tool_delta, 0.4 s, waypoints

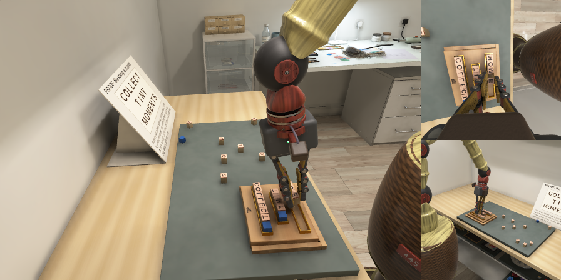R 159 387 403, 20 98 0, 98 -20 1, 15. Camera 472, -2 53 85, 100 5 0

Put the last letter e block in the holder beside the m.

R503500510506500500485
